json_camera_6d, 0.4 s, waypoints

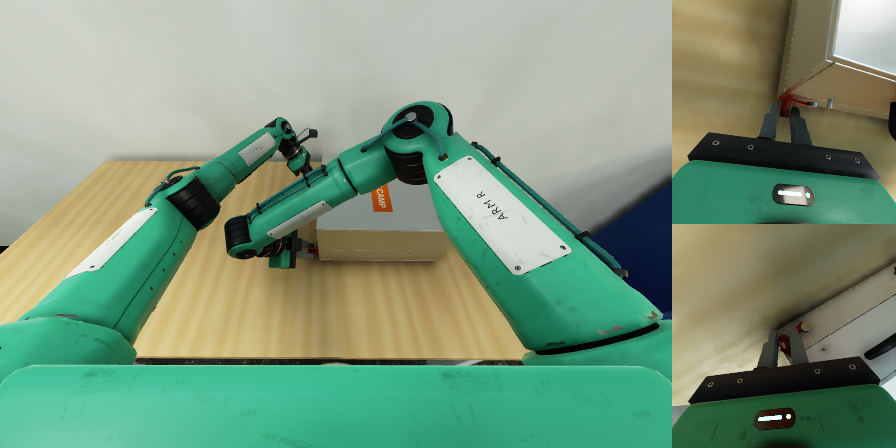R -77 75 633, 54 23 81, 1 -96 27, 17. L -72 -158 824, 53 63 57, -1 67 -74, 19. Base. Head 0 50. Camera 576, 0 -64 -77
{"right": {"position": [-0.077, 0.075, 0.633], "rotation": [-0.840, 0.137, 0.525, 0.011, -0.963, 0.269], "gripper": 0.017}, "left": {"position": [-0.072, -0.158, 0.824], "rotation": [0.848, -0.389, -0.360, -0.006, 0.671, -0.741], "gripper": 0.019}, "base": [0.000, 0.000, 0.000], "head": [0.002, 0.874]}

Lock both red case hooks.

{"right": {"position": [-0.077, 0.076, 0.632], "rotation": [-0.843, 0.134, 0.520, 0.014, -0.963, 0.271], "gripper": 0.012}, "left": {"position": [-0.073, -0.157, 0.824], "rotation": [0.852, -0.386, -0.354, -0.006, 0.670, -0.743], "gripper": 0.011}, "base": [0.000, 0.000, 0.000], "head": [0.001, 0.874]}
